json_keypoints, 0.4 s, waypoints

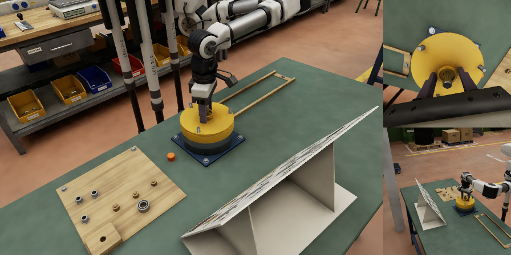R 538 -220 106, -1 0 -100, 53 -85 0, 52. Base. Camera 1041 -650 591, -63 46 -63, 64 76 -8
{"arm": {"points": [538.6, -219.4, 226.5, 518.7, -189.5, 106.4, 556.8, -250.4, 106.5]}, "base": [0.0, 0.0, 0.000]}

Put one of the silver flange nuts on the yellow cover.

{"arm": {"points": [538.8, -219.7, 303.2, 519.0, -189.8, 183.2, 557.1, -250.6, 183.2]}, "base": [-0.1, -0.1, 0.000]}
